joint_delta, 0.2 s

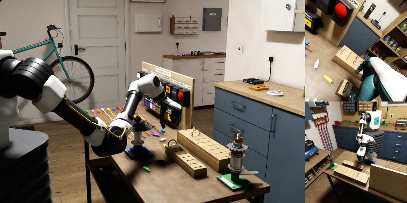R joints 30 29 92 2 -93 41, 531 -476 134, 3 0 -100, 67 -75 2, 34, tips 15 13 124, 15 80 125, 6 43 74, -10 40 66, -21 39 60. Torso joints 378. Base. Camera -752 -785 581, 93 28 -25, 29 -96 1

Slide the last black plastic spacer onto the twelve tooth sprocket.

R416581548629589613499t500500500i500500500m500500500r500500500l500500499
